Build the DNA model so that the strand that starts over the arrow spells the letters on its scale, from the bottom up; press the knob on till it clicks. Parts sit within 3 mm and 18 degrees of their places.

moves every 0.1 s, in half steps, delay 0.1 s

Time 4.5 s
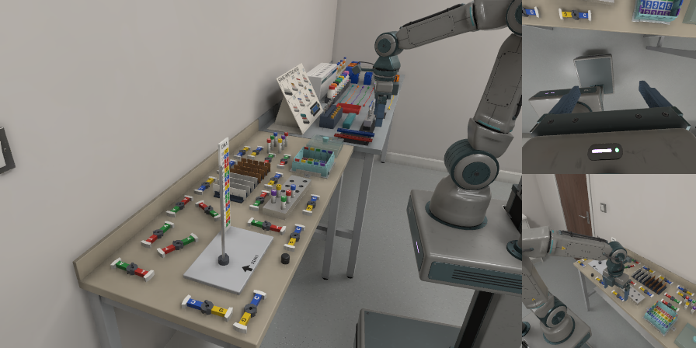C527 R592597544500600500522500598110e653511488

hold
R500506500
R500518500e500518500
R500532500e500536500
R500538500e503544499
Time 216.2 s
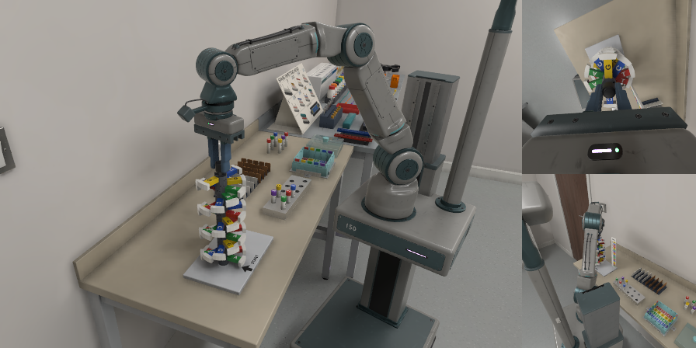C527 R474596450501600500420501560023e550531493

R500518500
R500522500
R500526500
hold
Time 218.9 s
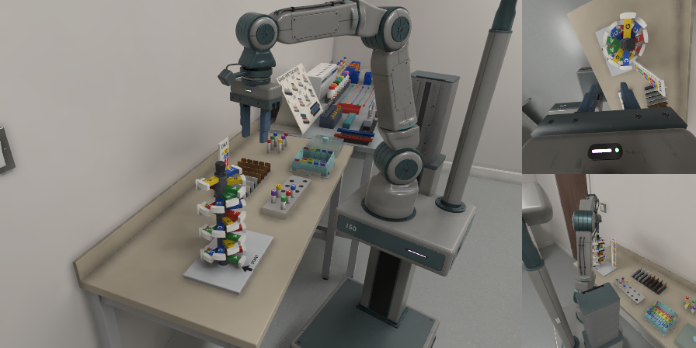C527 R496579457500600500420500560042e572521498

R511500504
hold
hold
hold
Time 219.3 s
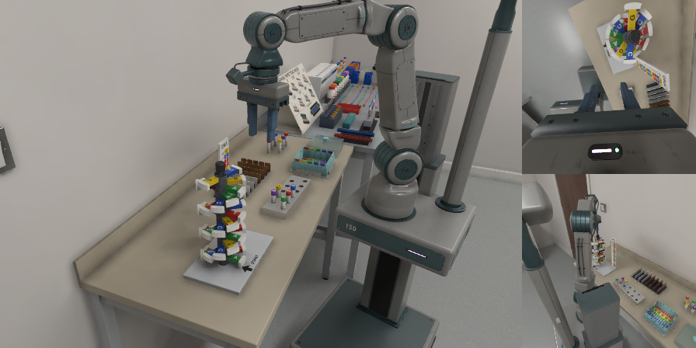C527 R498579458500600500420500560042e576520499

hold
hold
hold
hold
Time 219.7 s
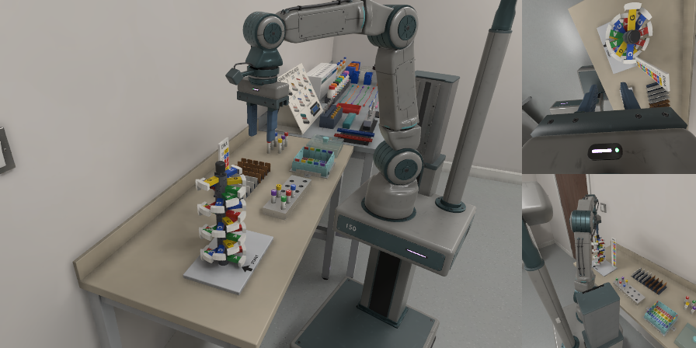C527 R498579458500600500420500560042e576520499

hold
hold
hold
hold
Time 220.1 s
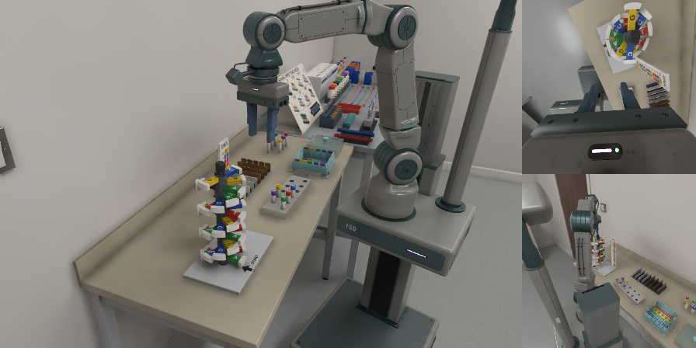C527 R498579458500600500420500560042e576520499

done
